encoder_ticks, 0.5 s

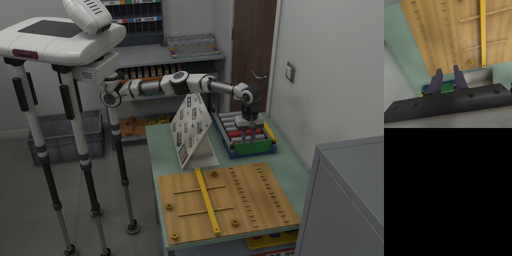R joints -11 106 101 35 -108 -97 35, 927 -84 260, 0 0 -100, -86 -51 0, 27. Torso joints 674. Base. Camera 1160 -1386 1169, -29 79 -54, 94 34 -2
1924,3257,3195,2451,815,945,2451,27,674,0,0,2048

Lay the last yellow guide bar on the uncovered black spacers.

1923,3257,3195,2452,815,945,2451,27,674,15,-22,2052
